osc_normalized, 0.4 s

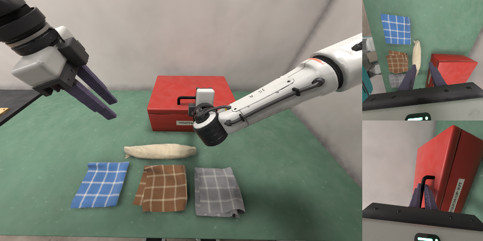R 577 -70 974, 94 -2 -35, -35 1 -94, 12. L 413 191 1061, 21 -20 -96, 96 24 16, 43. Base. Head 0 46. Camera 151 0 1279, 70 0 -72, 0 -100 0

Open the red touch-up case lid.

[0.001, 0.006, 0.019, -0.004, 0.005, 0.009, 0.86, 0.040, 0.001, 0.000, -0.055, -0.056, 0.055, 0.32, 0.000, 0.000, 0.000, 0.000, 0.000]
